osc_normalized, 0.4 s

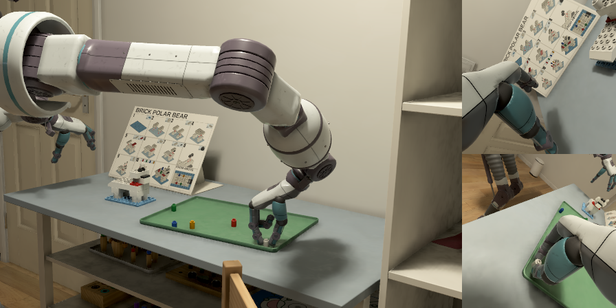R 407 -648 29, 0 0 -100, 1 100 0, 1, tips 22 43 153, 24 73 155, 8 54 90. L 679 148 142, 40 26 -88, -84 48 -24, 119, tips 22 14 152, 30 -130 154, 6 -130 154. Camera -1048 -1081 567, 92 34 -20, 35 -94 3

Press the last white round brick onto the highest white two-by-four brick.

[0.009, 0.016, 0.168, 0.000, 0.000, -0.027, 1.00, 0.000, 0.000, 0.000, 0.000, -0.007, -0.002, 0.000, 0.003, -0.030, 0.000, 0.000, 0.000, 0.000, 0.000, 0.000, -1.00, 0.000, 0.000, 0.000, 0.000, 0.000, 0.000, 0.000, 0.000, 0.000]
